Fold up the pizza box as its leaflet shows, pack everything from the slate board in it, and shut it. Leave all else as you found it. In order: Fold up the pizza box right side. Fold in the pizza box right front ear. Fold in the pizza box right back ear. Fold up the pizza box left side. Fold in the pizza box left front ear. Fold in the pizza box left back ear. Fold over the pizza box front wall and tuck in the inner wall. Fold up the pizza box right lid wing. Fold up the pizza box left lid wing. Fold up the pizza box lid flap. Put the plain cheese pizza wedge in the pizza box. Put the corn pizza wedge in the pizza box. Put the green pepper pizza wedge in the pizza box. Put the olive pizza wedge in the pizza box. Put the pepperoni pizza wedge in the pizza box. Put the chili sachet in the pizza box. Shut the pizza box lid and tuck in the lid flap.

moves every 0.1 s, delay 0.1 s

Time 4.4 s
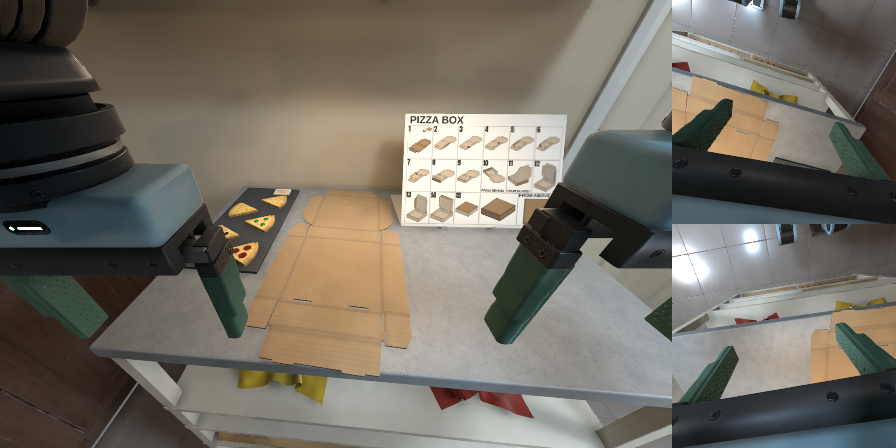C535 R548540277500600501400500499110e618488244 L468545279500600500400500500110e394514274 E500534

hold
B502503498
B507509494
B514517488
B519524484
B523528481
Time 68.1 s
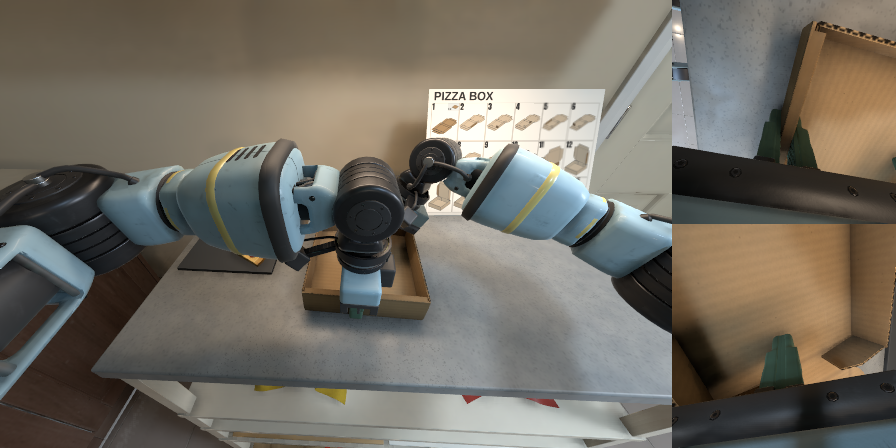C540 R521590345458591503410458507000e599551289 L511589304500600500508500600009e434540301 E503539

R530466486500500495500
R535464479500500494500
R531467474500500494500
R518477463e526485483
R505489453
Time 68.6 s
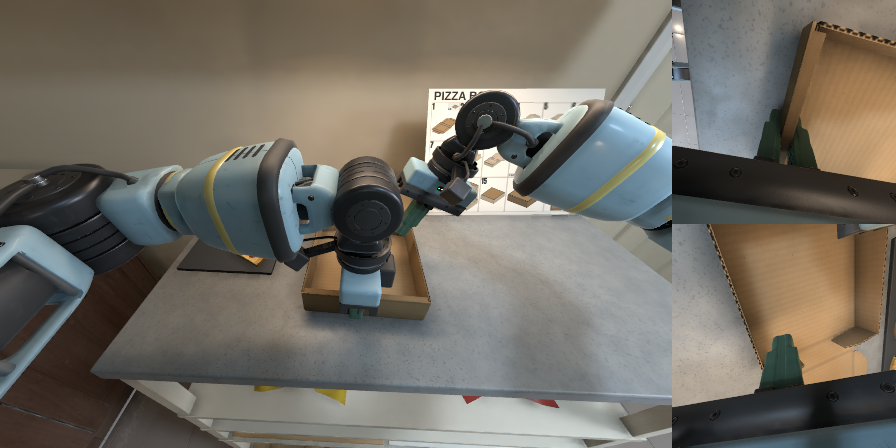C540 R536573335466594504406466508000e609542284 L511589304500600500508500600009e434540301 E503539

R496497447
R492500446
R489504447
R488508453e506499494
R489517471e502503498
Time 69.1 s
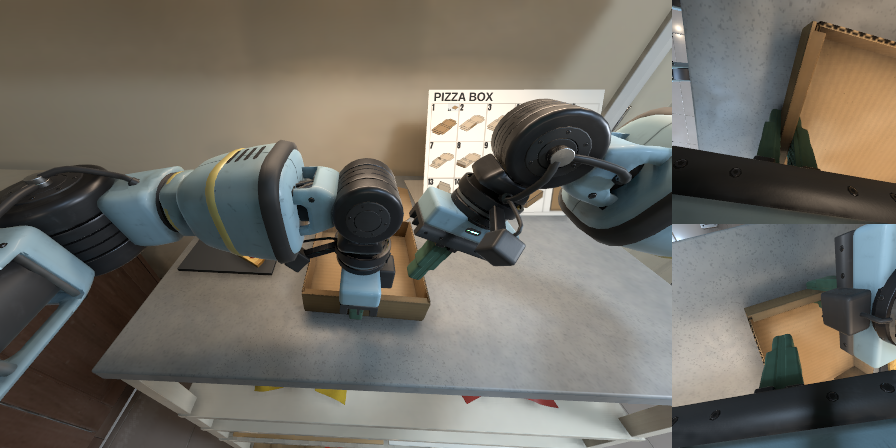C540 R533573308466594505406466507000e619541277 L511589304500600500508500600009e434540301 E503539

R492522490498499500500
R495516499
R498507500
R498507500500500500500
hold
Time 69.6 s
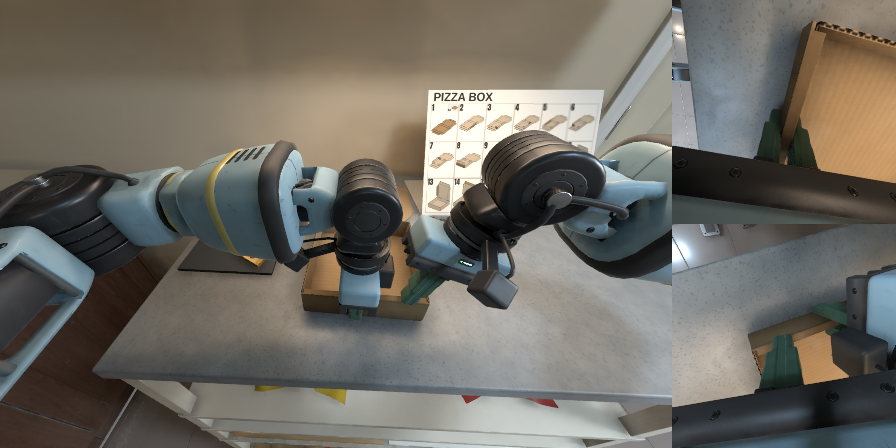C540 R530578303466594503406466507000e620543277 L511589304500600500508500600009e434540301 E503539

hold
R498510500
R498513500
R498516500
R498519500 L501499501500500499507
R498519500
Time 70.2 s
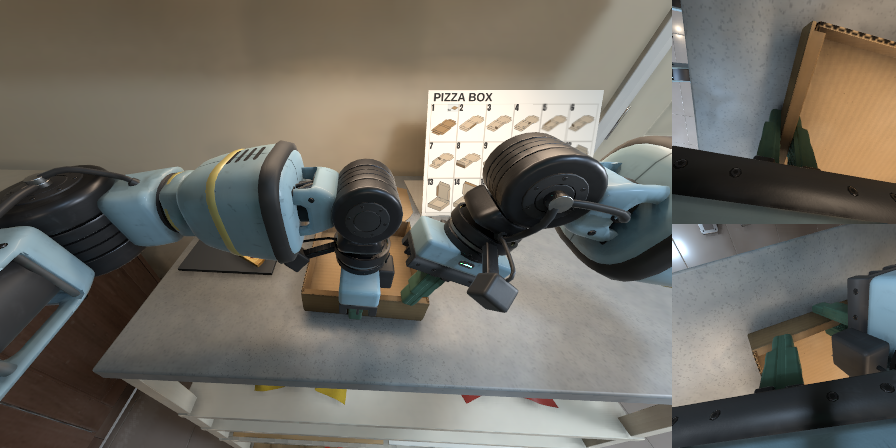C539 R530578303466594505406466507000e620543277 L511589305500600500508500600009e434540301 E503539

L501499500500500500515
L501499500500500500504
hold
hold
L500501502
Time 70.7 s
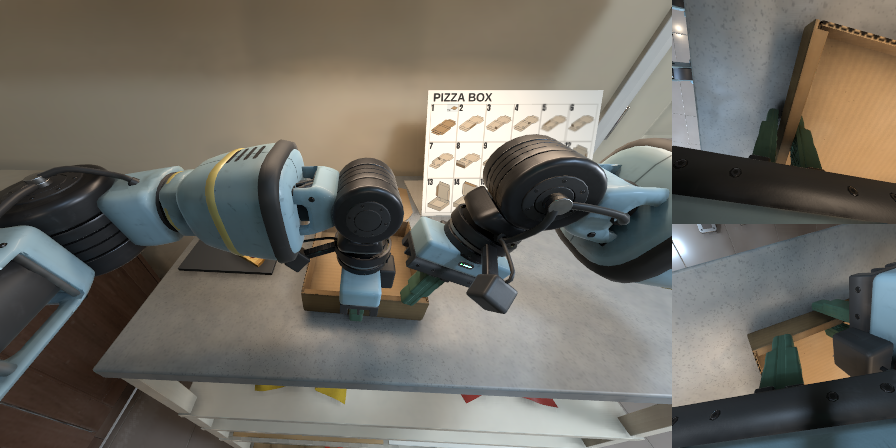C539 R530579304465594505407465507000e620544277 L511589304500600500508500600014e434540301 E503539

hold
hold
hold
hold
R498505500 L500501502500500500494
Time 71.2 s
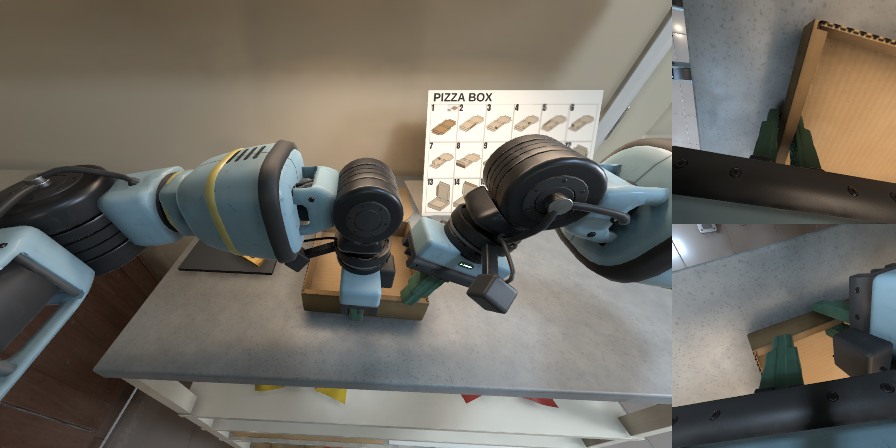C539 R530579304466594505407465507000e620544277 L511589304500600500508500600014e434540301 E503539

R499493501 L500501500
R507487504499499498500 L500500489500499500500
R516485507500498497500 L500500477500498500500
R521486509500498497500 L500500471500498500500
R522487510500498496500 L500500471500498500497
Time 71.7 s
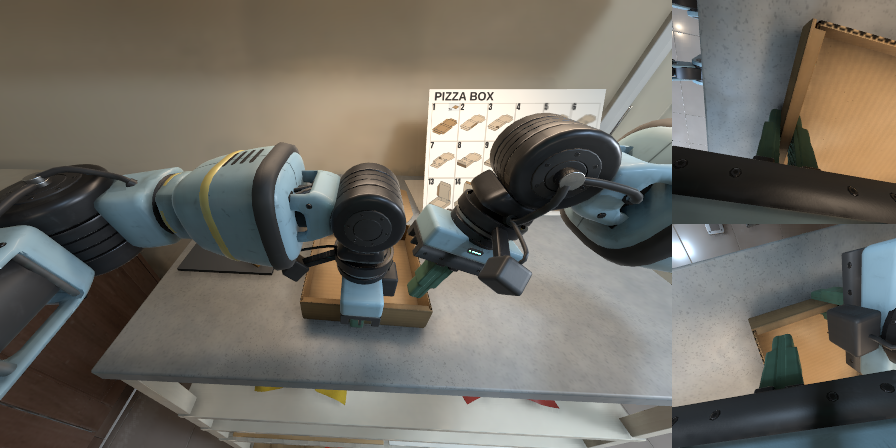C540 R533574305469595503405468506000e621541276 L511589299500600500507500600009e434540301 E503539

R521487510499498496500e504490495 L500500472e503496500
R519488509499498496500 L500500474499499500517e503496500
R512493505 L500500483
R504498502
L500500500500500500500
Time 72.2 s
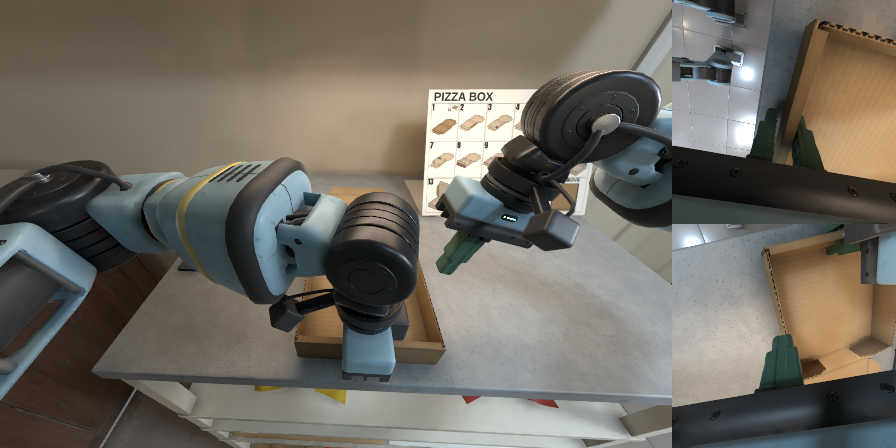C540 R543568309474597501403474504000e623537274 L511589286500600500504500600025e436539301 E503539

L500498501
R500500500 L500484500
L501470500
L501463501
L500465501
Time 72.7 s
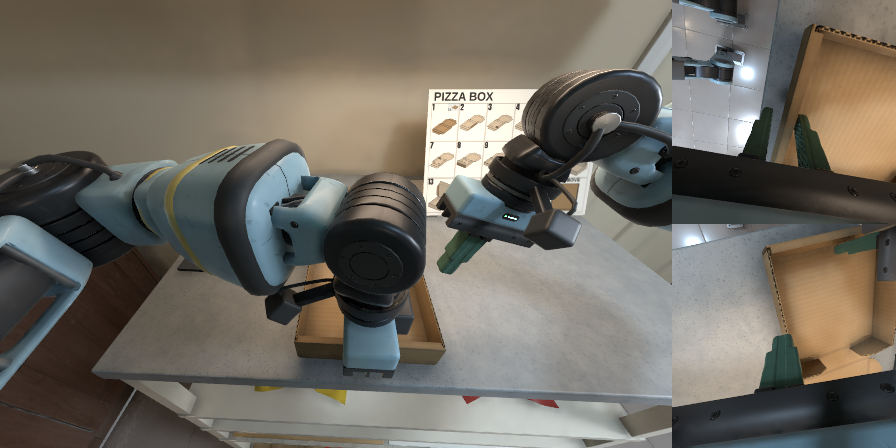C540 R544568309474597501403474504000e623537274 L511582286500600500504500600026e436535300 E503539

L500478500
hold
hold
hold
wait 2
L500501499
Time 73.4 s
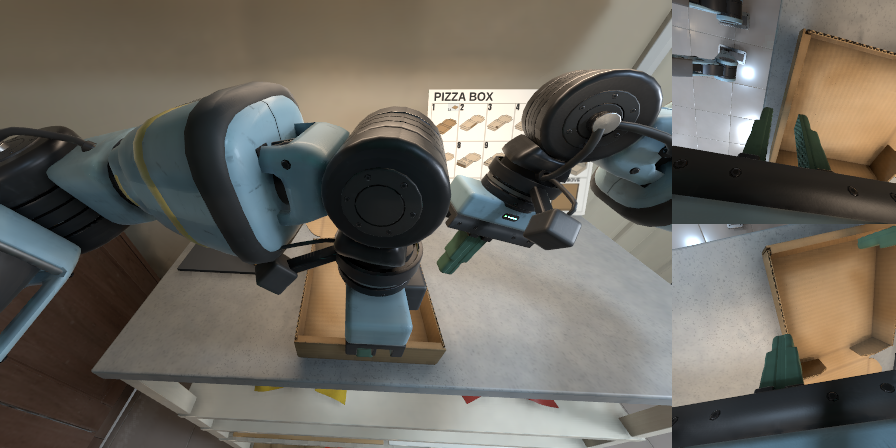C540 R544568309474597501403474504000e623537274 L511573286500600500504500600026e437530300 E503539

hold
hold
hold
B500500496
B502502484
B505505467
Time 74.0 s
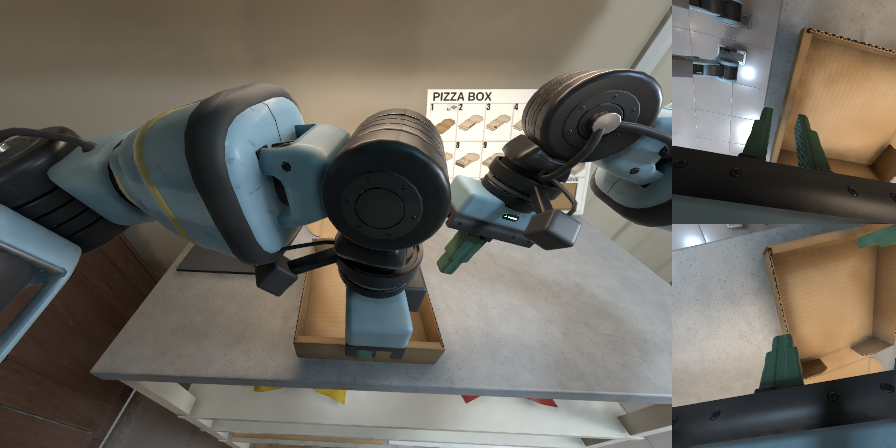C540 R544568309474597501403474504000e622537274 L511573286500600500504500600026e436531299 E503539

B508507452
B510508441
B511509434
B511509433
B510509437
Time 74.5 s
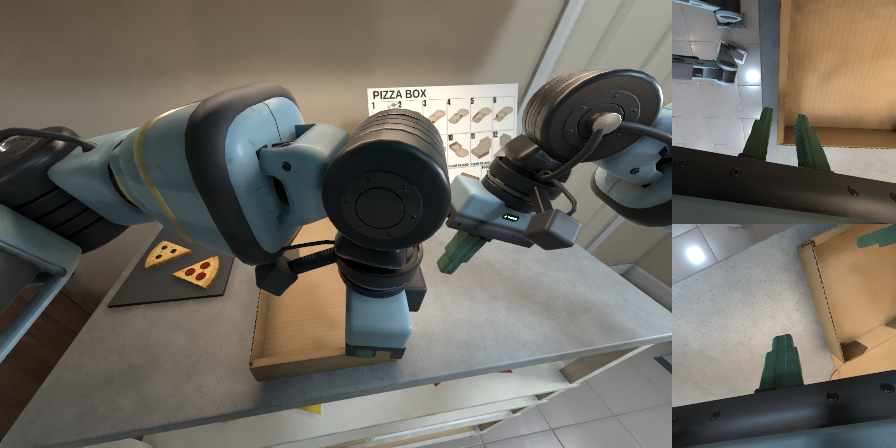C540 R544568309474597501403474504000e621537276 L511573286500600500504500600026e434531297 E503539

B509508446
B507506460
B504503477
hold
hold
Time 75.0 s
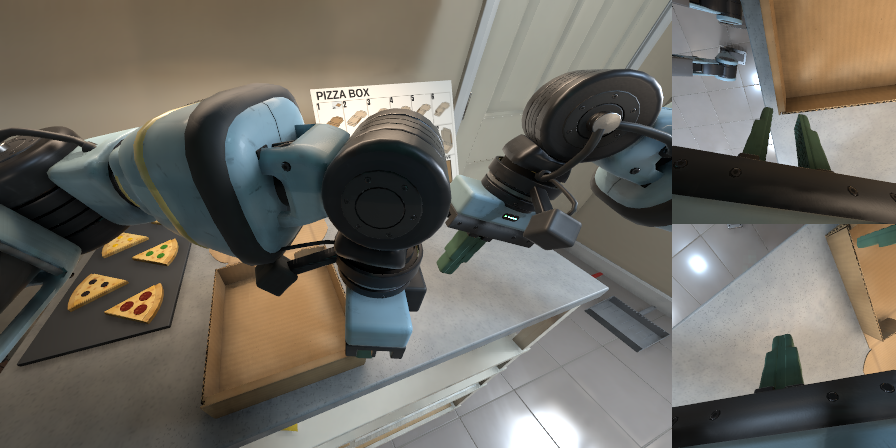C540 R544568309474597501403474504000e623537274 L511573286500600500504500600026e436530299 E503539

hold
hold
hold
R489502506502498499500 L489500511499493497474
R478503512504496498500 L478499522499485494500
R471504515504496497500 L471500527499482493500
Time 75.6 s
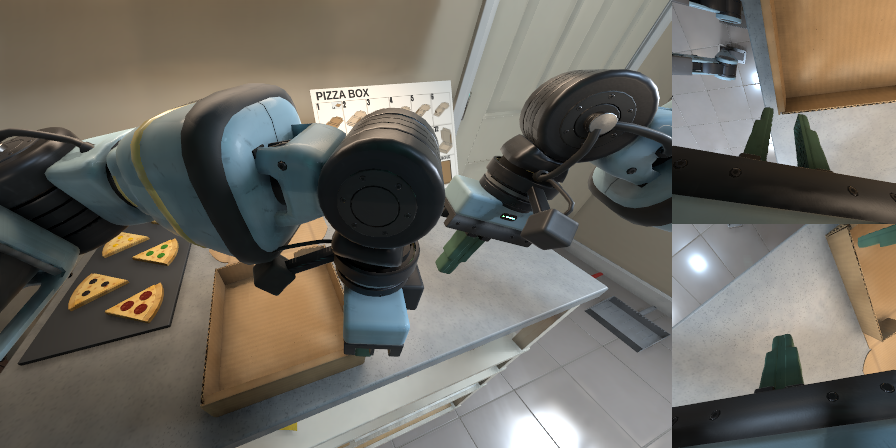C540 R542568310475597502403475502000e621537275 L510573288502600500500500600018e433531300 E503539

R472504515505496497500 L472499526498483494500
R474504514505496497500 L474499525498483494500
R475503514505496497500 L474499526499483493500
R473503515505496497500 L473499527499482493500
R473504515505496498500e474493513 L473499527499482493500
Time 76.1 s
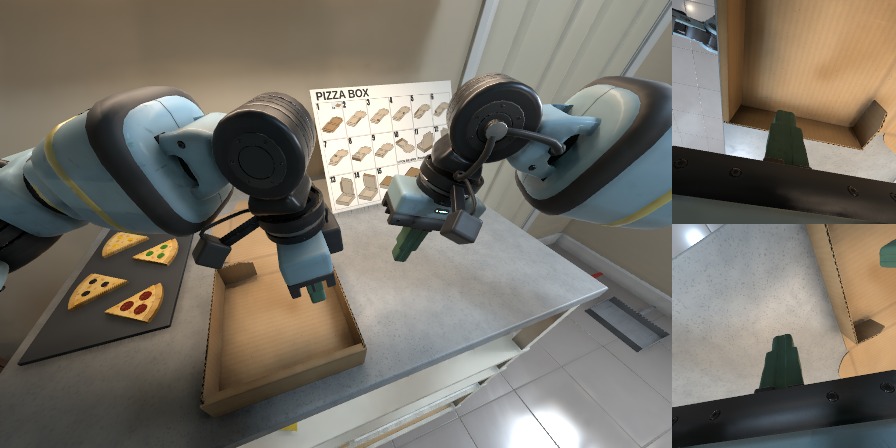C540 R527570318480598508402481493000e607536285 L495572301514599500468505595000e412536296 E503539

R474504516505496498500e474494510 L473499527499483494500e468505486
R475503517505496497500 L473499527498483494500e470503485
R478504520505496497500 L473499527498483494500
R481504523505496498500 L473500527499482493500
R486504527505496498500 L473500527499482493500
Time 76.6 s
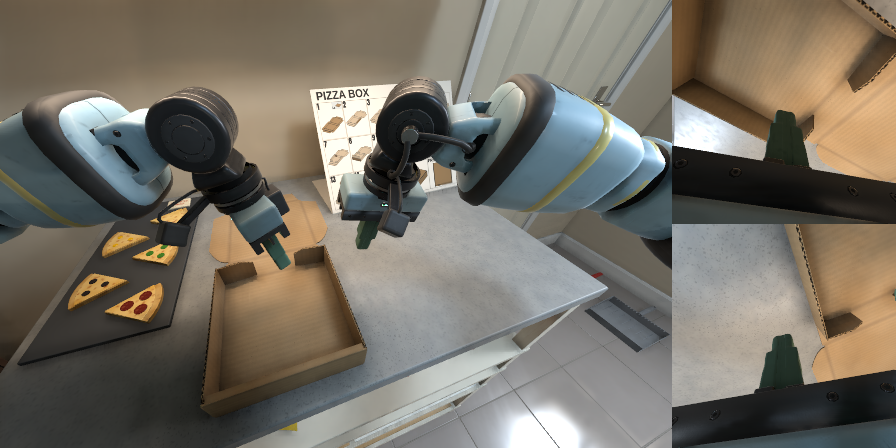C540 R514572327484598515402487484000e593534291 L480572316526596503441513579000e396539288 E503539

R489504529504496498500 L473499527499483494500
R491504530504496498500 L473499528499483494500
R492504530504497498500 L473499528499482493500
R493504530504497498500 L475502527499482493500
R492504530505497498500 L480507527499483493500
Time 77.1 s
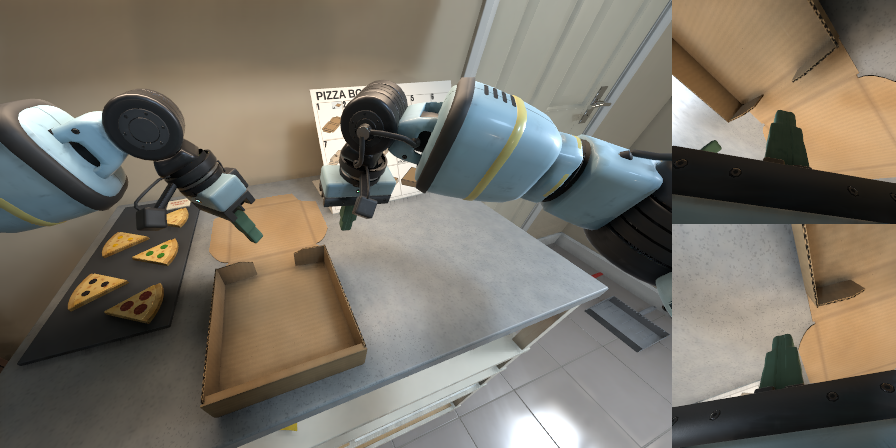C540 R507574342487597521403492476000e581534294 L465571330536593512420524556000e386543281 E503539

R492504530505497498500 L488515526499483494500
R493504531504497498500 L494521526499483494500e498509498
R493504531504496498500 L497525525498483493500e499509499
R493504528504497498500 L498525523499484493500
R495502517503498498500 L499516514500490496500
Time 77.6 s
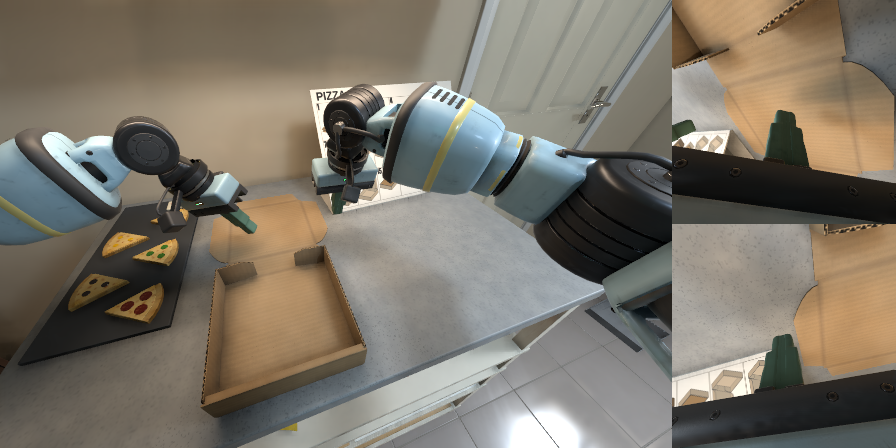C540 R503577359489596527405498469000e568535295 L459580345542588522411536527000e383548279 E503539

R498500506 L500505505500496499500
R500499501 L501500500
hold
hold
hold
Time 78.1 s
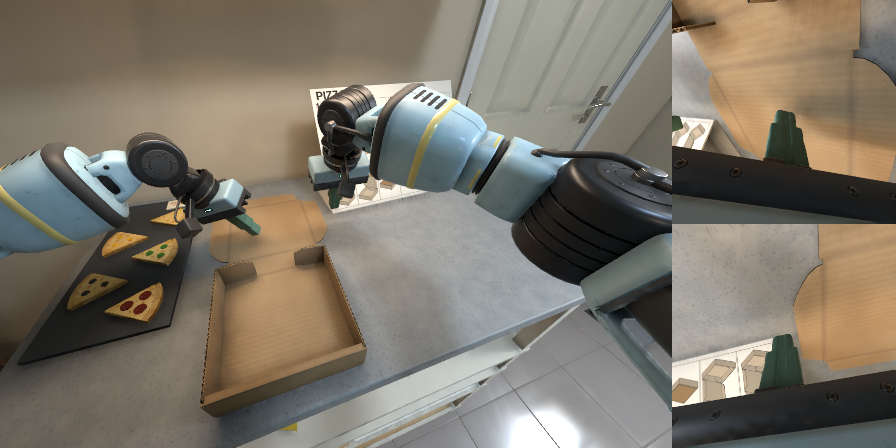C540 R502577363490595529405500468000e564535295 L458584348542587525410539518000e383550279 E503539

hold
L500499499
hold
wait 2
R500519501 L501508502
R501537502 L501516503
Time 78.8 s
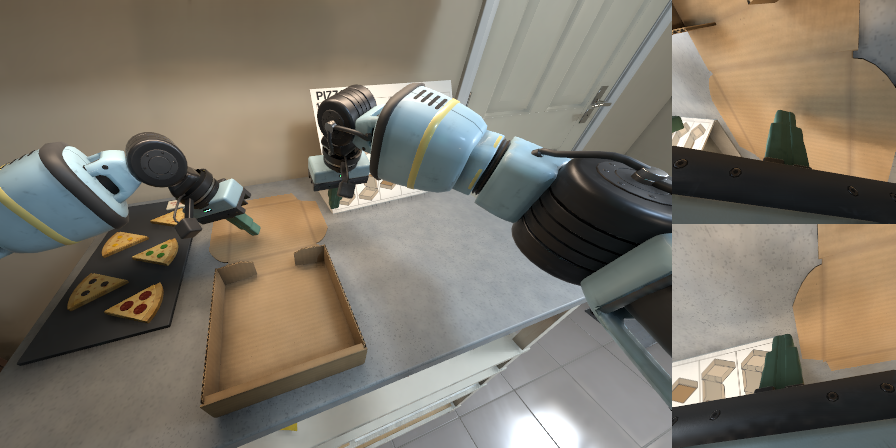C540 R502577363490595529405500468000e564535295 L458584348542587525410539518000e383550279 E503539

R501539502500501501500 L501519502
R500527501 L500516501
R499513499500500500500 L500511500
R500505500 L500511500
hold
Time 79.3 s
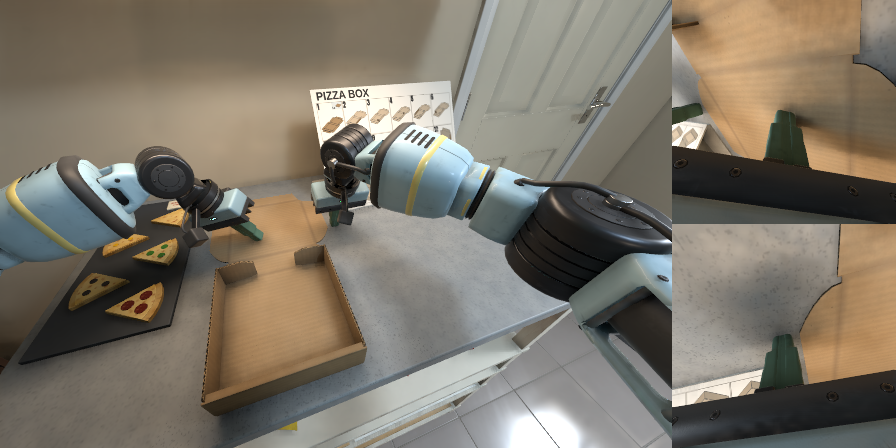C539 R502591364490595530405500468000e565543297 L459589350543586526410539519000e383553279 E503539

hold
R496505499
R493504498
R490504497
R488503497
R490503497
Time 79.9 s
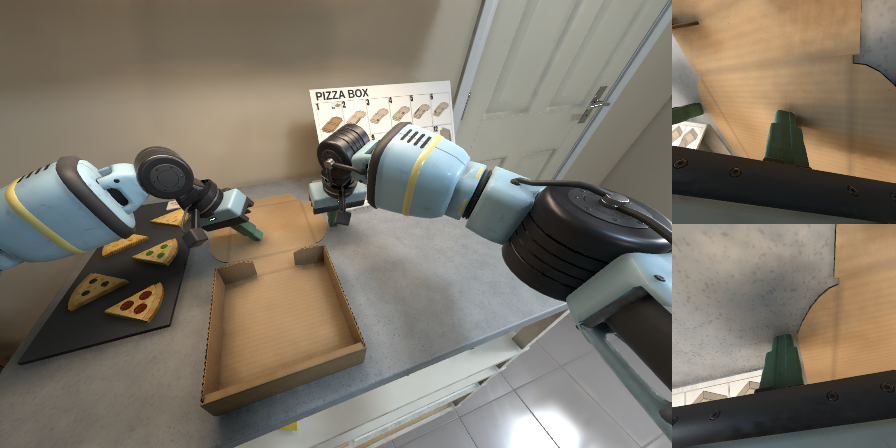C539 R501591364491595530405501469000e564542297 L458589349543586526410539519000e383553279 E503539

hold
hold
R495500499
R494497499
R493493499
R492489498
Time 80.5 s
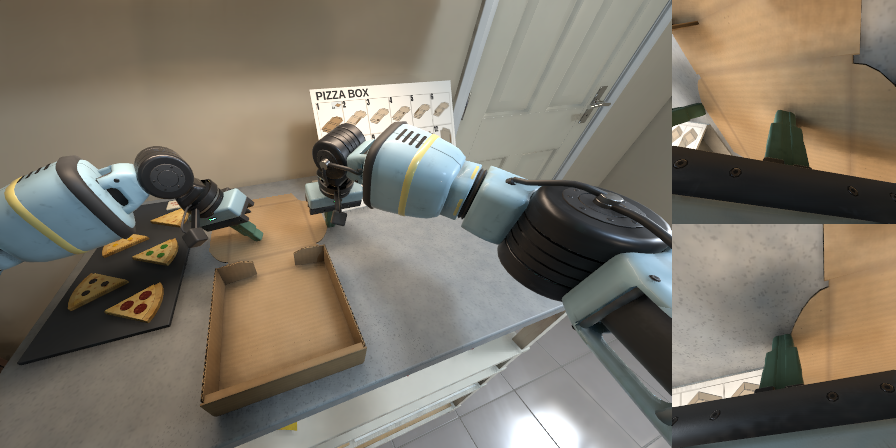C539 R500590363491595530405501469000e563542296 L458589349543586526410539519000e383553279 E503539

R489487497
R487487496
R483487495
R479489494
R476493493
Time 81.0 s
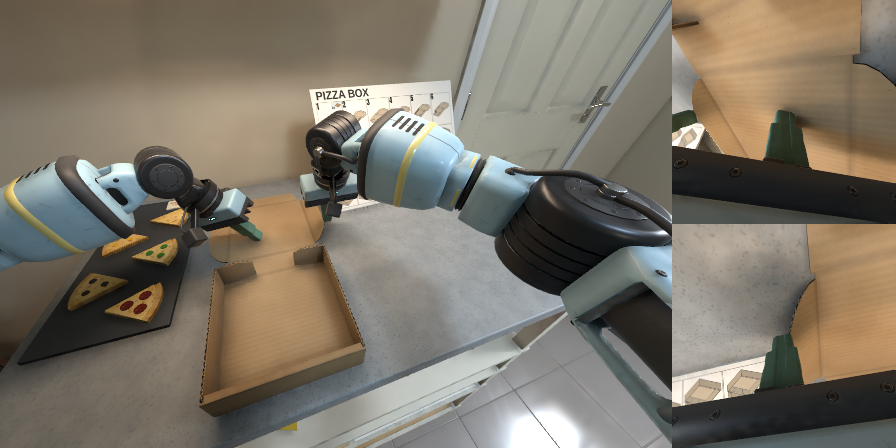C539 R497585362492595530405502469000e560539296 L458589349543587526410539518000e383553279 E503539

R475500492
R482505496
R486506497
R486509496499500502500
R486512496499500504500
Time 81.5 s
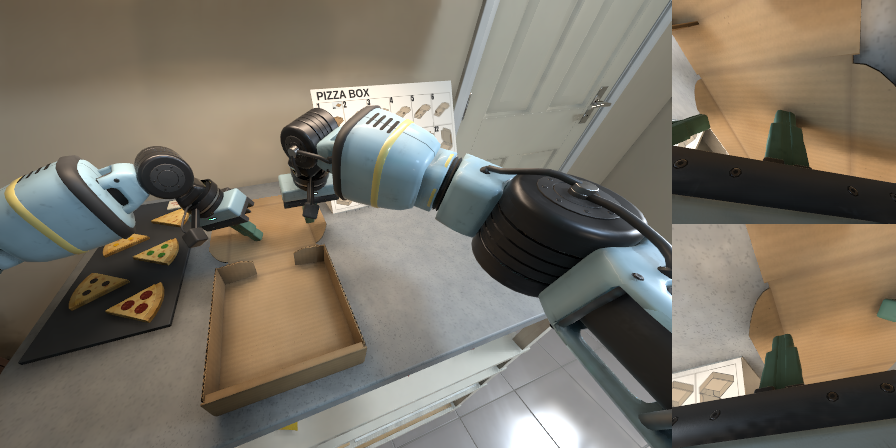C539 R487584359490595529405500468000e553539295 L458589349543586526410539519000e383553279 E503539

R489513498
R494513499
R497510500
R499506501
hold
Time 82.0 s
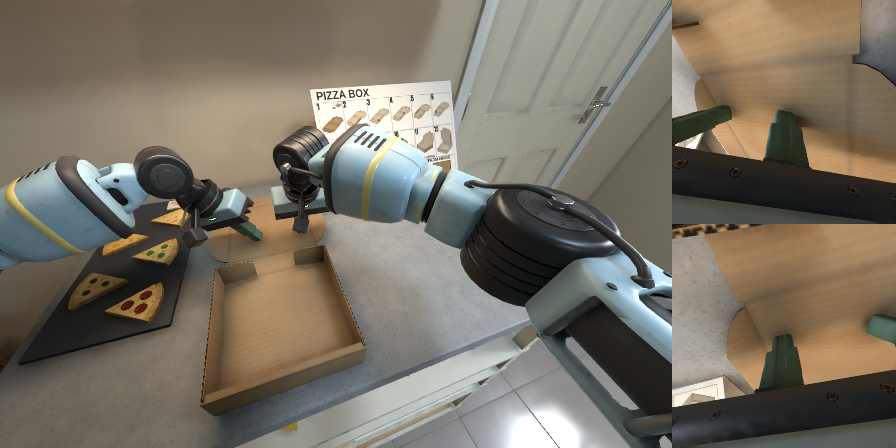C539 R483590357487595529405497468000e551542295 L458589349543587526410539519000e383553279 E503539

R499503501499500501500
R497495500497500506500
R494484499496500511500
R491476499496500514500
R489474498495500514500
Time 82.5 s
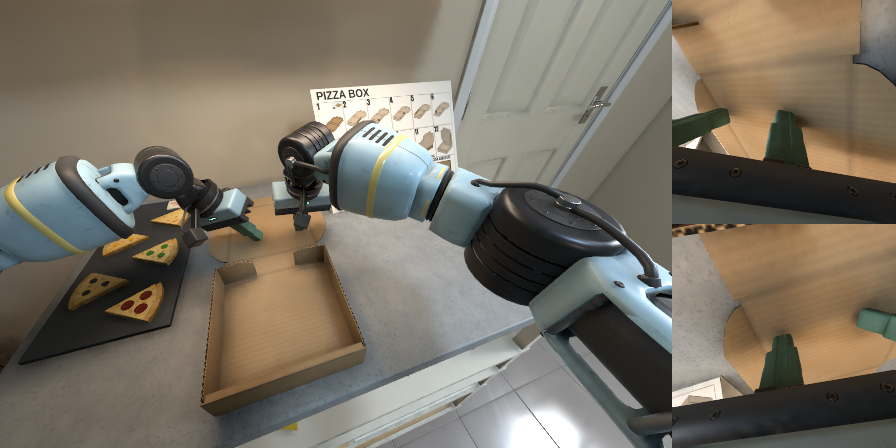C539 R481587356479594526406488469000e553542295 L458589349543586526410539519000e383553279 E503539

R492484499497500509500
R498495501499500503500
R500500501
hold
hold
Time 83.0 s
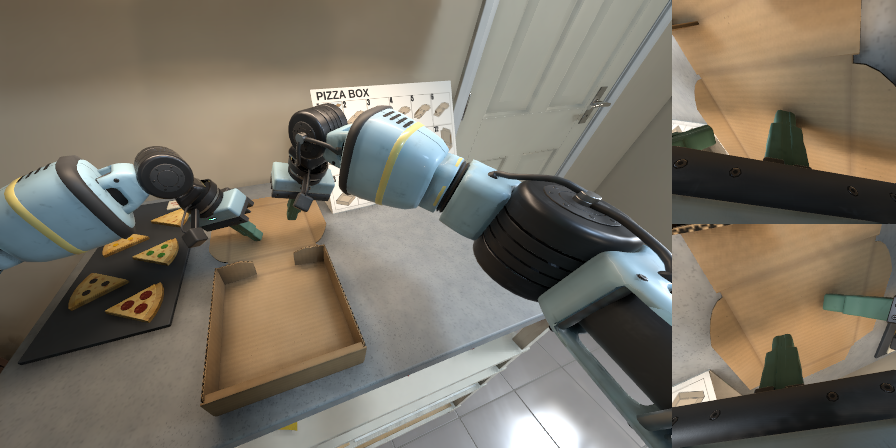C539 R478580356467592522408474469000e555541296 L458589349543587526410539519000e383553279 E503539

hold
R500502502
hold
R500502502
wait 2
R523502509502500493500
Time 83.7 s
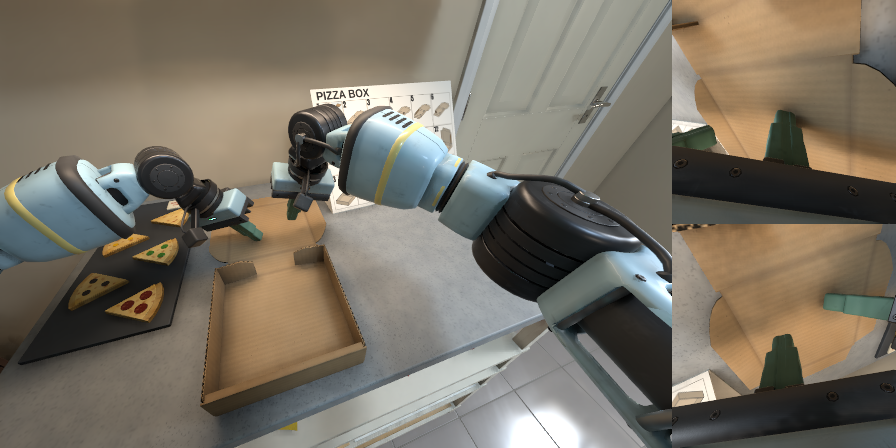C539 R478580356467592522408474469000e555541296 L458589349543587526410539519000e383553279 E503539

R547503517504500486500
R558503520505500484500
R553503518505500485500
R533502512503500490500
hold
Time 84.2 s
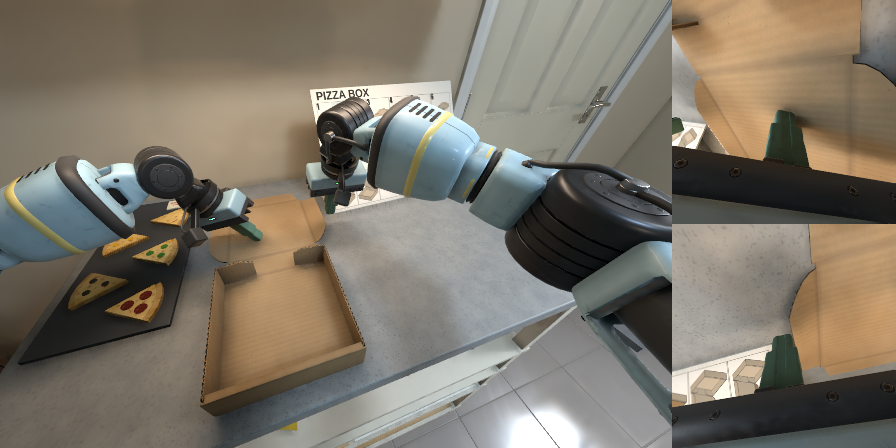C539 R502581364489595529405498468000e563538296 L458589349543587526410539519000e383553279 E503539

R500501501
hold
R499504501
R497516500
R495528499
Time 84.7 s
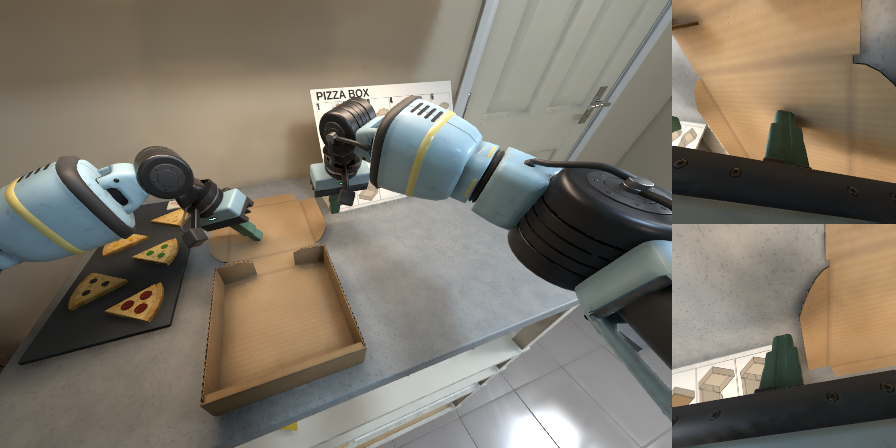C539 R502582364490595529405500468000e564538296 L458589349543587526410539519000e383553279 E503539

R496528500
R498521501
R500511501
hold
hold
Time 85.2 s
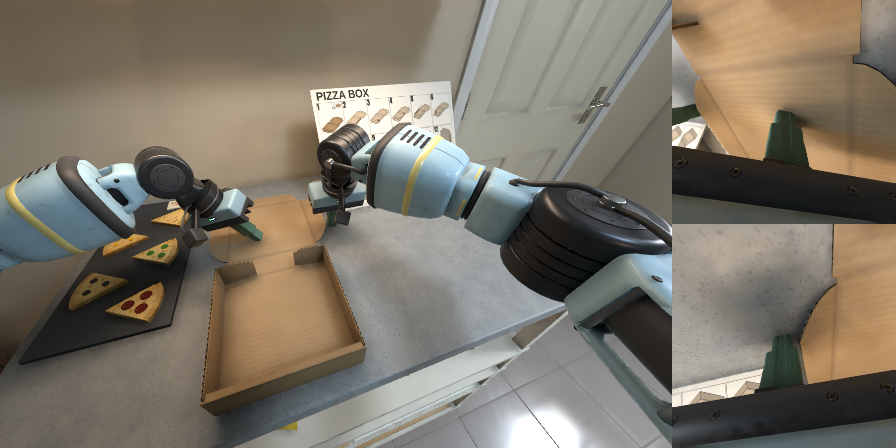C539 R501591364490595530405500468000e564543297 L458589349543586526410539519000e383553279 E503539

R497506500
R493505499
R490505498
R488504497
hold
hold
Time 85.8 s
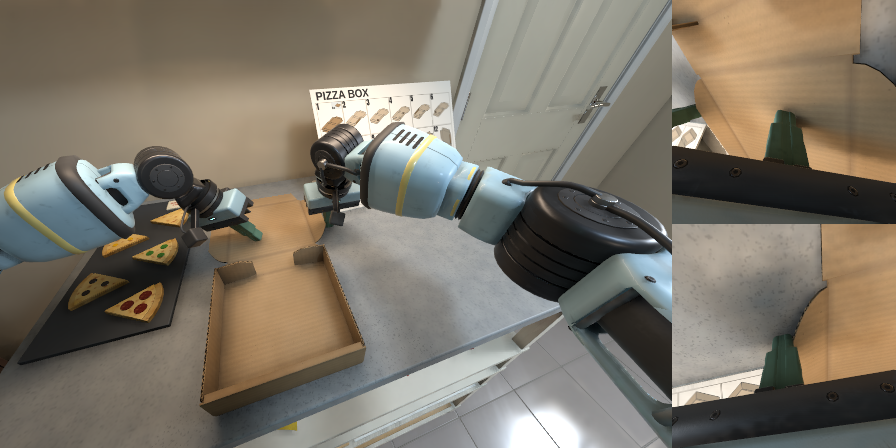C539 R499591363492595530405501469000e562542296 L458589349543587526410539519000e383553279 E503539

R494504499
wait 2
R494501499
R494498499
R494494499
R493491499
R491489498
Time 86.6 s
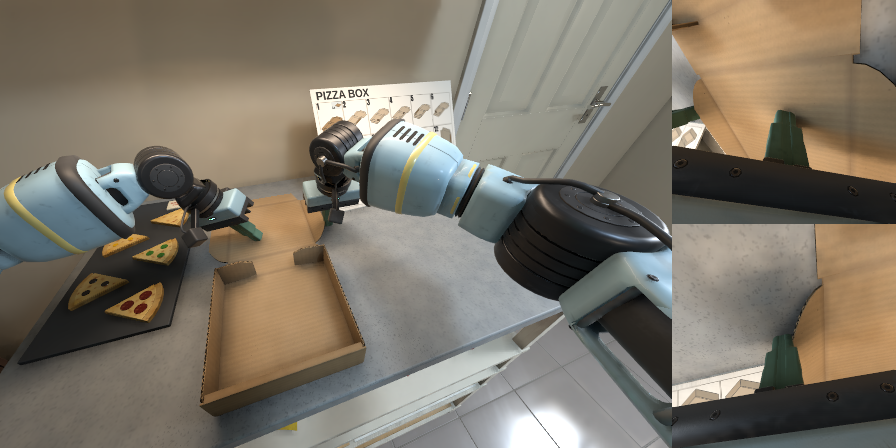C539 R498589363491595529405501469000e562542296 L458589349543587526410539519000e383553279 E503539

R489488497
R486489497
R483490496
R481493495
R481497495
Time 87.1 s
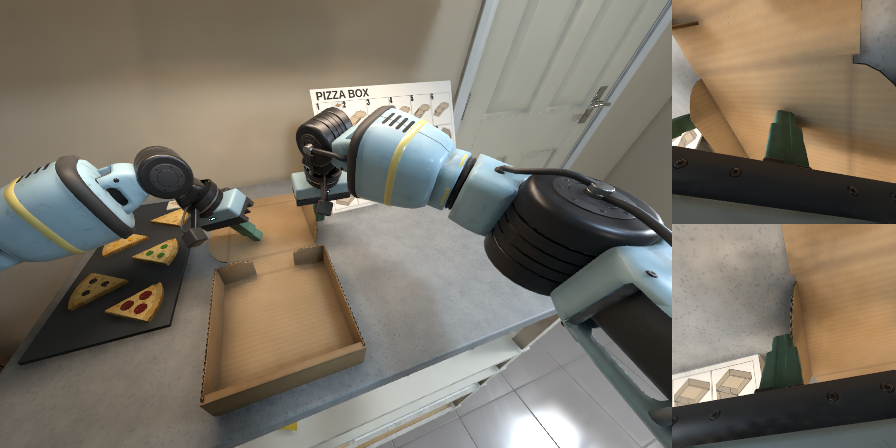C539 R493584361491595529405500469000e557539296 L458589349543587526410539519000e383553279 E503539

R481502495
R481507495
R481511495499499502500
R483515495499500504500
R487516496499500503500
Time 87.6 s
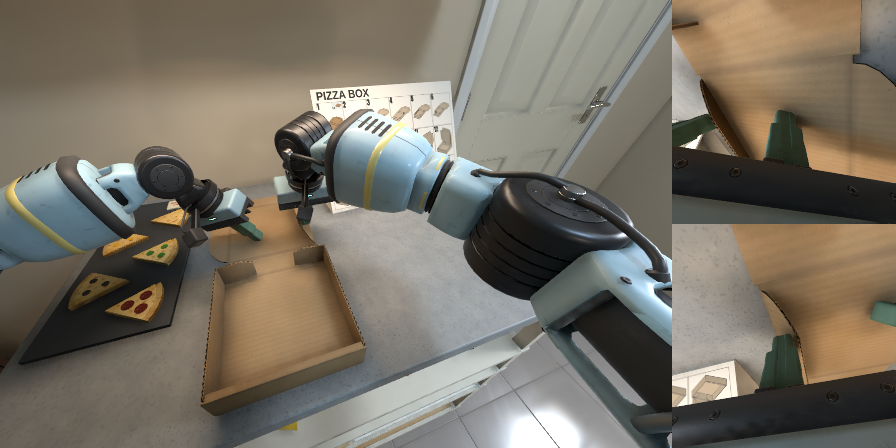C539 R485586358489595529405499468000e551539295 L458589349543587526410539519000e383553279 E503539

R490515498
R493512498499499501500
R495508499
R496509499
R495507499498500502500
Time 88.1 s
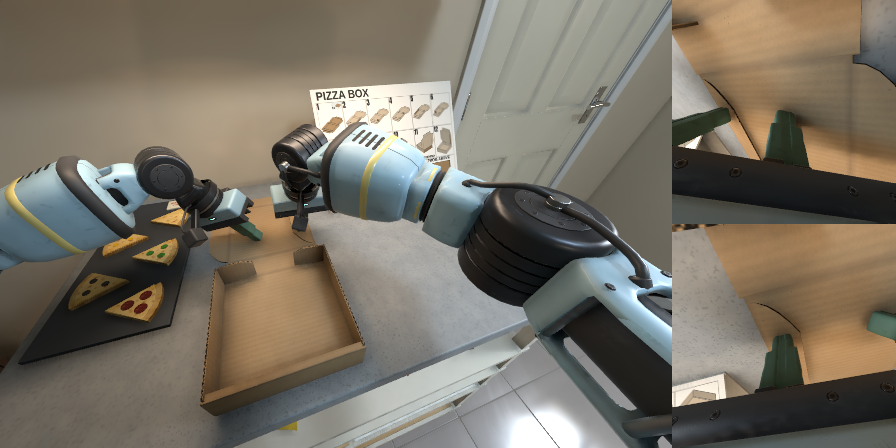C539 R482589358488595529405498469000e550542295 L458589349542587526410539519000e383553279 E503539

R493499498497500506500
R490488497496499511500
R488478497495499515500
R489474497495500515500
R492484499497500509500
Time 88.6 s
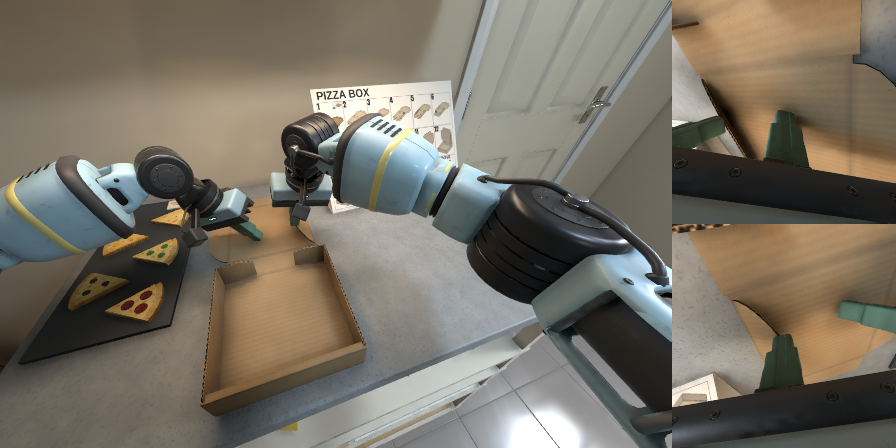C539 R479583356472593523407480469000e553542296 L458589349543586526410539519000e383553279 E503539

hold
R499500501499500501500
hold
hold
hold
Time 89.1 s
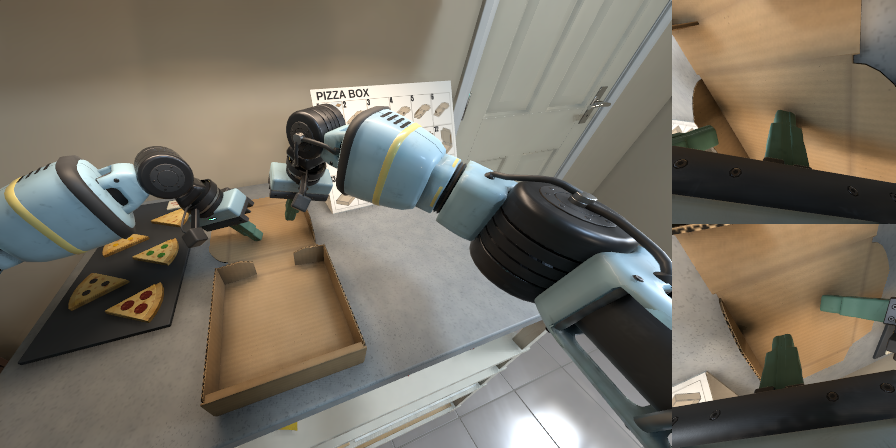C539 R477580355467592521408474469000e554541296 L458589349543586526410539519000e383553279 E503539

hold
L501501500
L500491499498500501500
R499502500499500502500 L491484497497495504500
R497503499499500505500 L481480494495490508500
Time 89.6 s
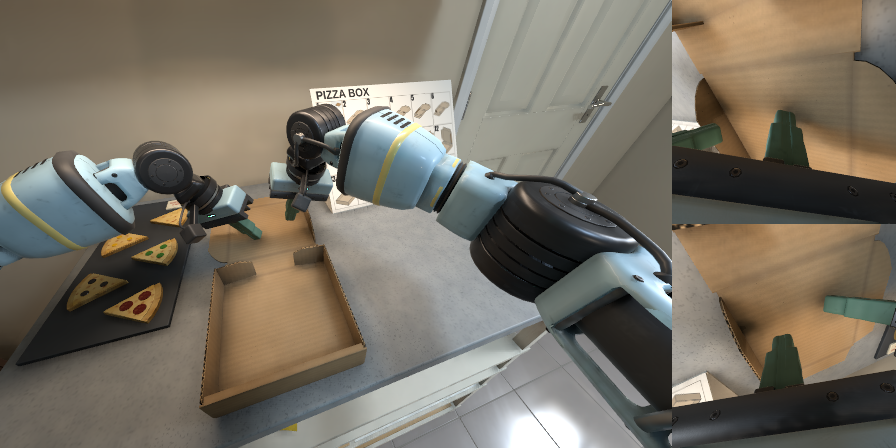C540 R477580355467592521409474469000e555541295 L458586348541588525409538517000e384552279 E503539

R496505498498500506500 L476482492494488510500
R496505499498500507500 L475485492493487511500
R496505499498500507500 L473489492493487511500e499484499
R496505499498500506500 L473492491493488511500e499485498
R496505498498500506500 L472495490493488510500e498488497
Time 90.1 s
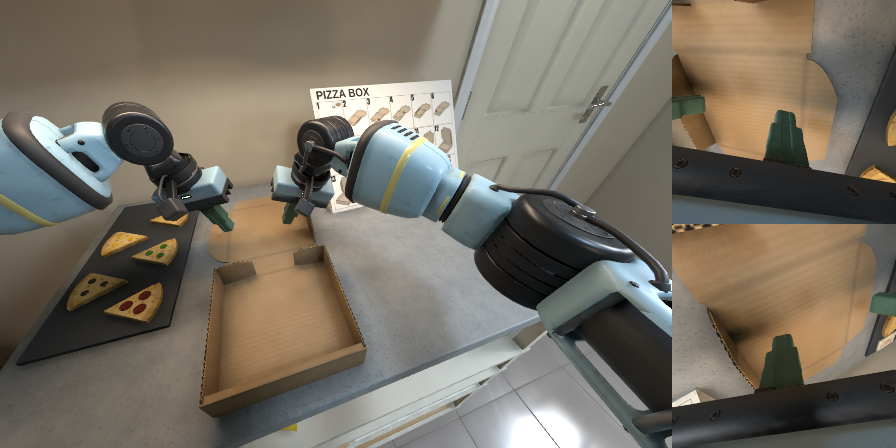C540 R475583355456588518412462471000e557545296 L445578344519596521403521492000e383544278 E503539

R496504499498500506500 L471497491493487510500
R497507499498500506500 L470499491493487511500
R496504499498500506500 L472497491494488510500
L483498494496493506500
L494499498
